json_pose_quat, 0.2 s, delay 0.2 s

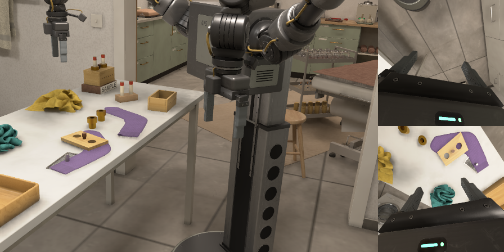R 582 -292 311, 0 0 -100, -2 100 0, 94. L 407 466 284, 0 0 -100, 0 100 0, 110. Base. Camera 940 1197 601, -49 -80 -34, -86 50 5
{"right": {"position": [0.582, -0.292, 0.311], "rotation": [0.000, 0.011, -1.000, 0.001], "gripper": 0.094}, "left": {"position": [0.407, 0.466, 0.284], "rotation": [0.000, 0.000, 1.000, 0.000], "gripper": 0.110}, "base": [0.000, 0.000, 0.000]}

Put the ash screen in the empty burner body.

{"right": {"position": [0.598, -0.220, 0.236], "rotation": [0.002, 0.040, -0.999, -0.002], "gripper": 0.076}, "left": {"position": [0.407, 0.467, 0.284]}}
